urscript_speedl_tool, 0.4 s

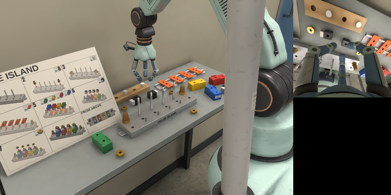R -20 477 912, -1 100 2, 88 0 47, 32, tips 0 -24 147, 21 12 147, -21 12 146. Base. Camera 586, -2 54 84, 100 3 0

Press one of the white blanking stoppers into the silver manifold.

speedl(in_tool([0.114, -0.159, 0.065, 0.01, 0.05, -0.87]), a=5)
rq_move(197)
set_thumb([0.000, 0.000, 0.000])
set_index([0.000, 0.000, 0.000])
set_middle([0.000, 0.000, 0.000])
set_base([0.000, 0.000, 0.000])
